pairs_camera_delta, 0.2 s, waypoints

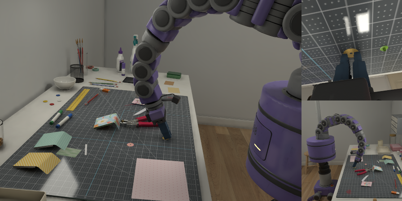R 64 133 1075, 37 88 30, 7 -35 93, 10. Base. Camera 524, 7 -93 -35

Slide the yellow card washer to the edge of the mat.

position x=+5 y=+3 z=+1 rotation rx=+0.0 ry=+0.1 rz=-0.3 grip=+1 | base forward=+0 left=+0 turn_left=+0.0
